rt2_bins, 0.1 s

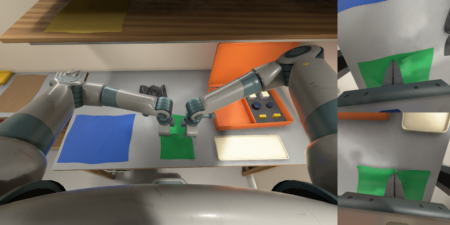R 426 -100 815, 0 3 -100, -100 5 0, 2. L 430 14 817, 0 -3 -100, 100 -5 0, 2. Base. Head 0 58. Camera 124 0 1536, 53 0 -85, 0 -100 0

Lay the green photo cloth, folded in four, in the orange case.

0 128 128 128 128 128 128 255 128 128 128 128 128 128 255 128 128 128 128 128
